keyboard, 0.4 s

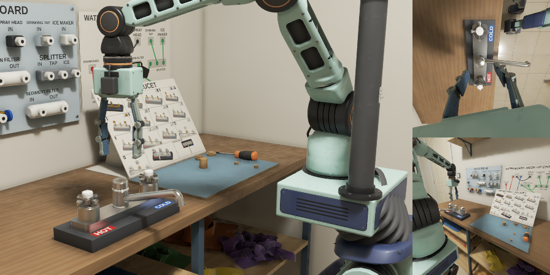R -193 278 1157, 0 100 0, 95 0 -32, 70. Base. Camera 467, 0 21 98, 100 -1 0

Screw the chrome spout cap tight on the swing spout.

> d33 r42 s21 i1
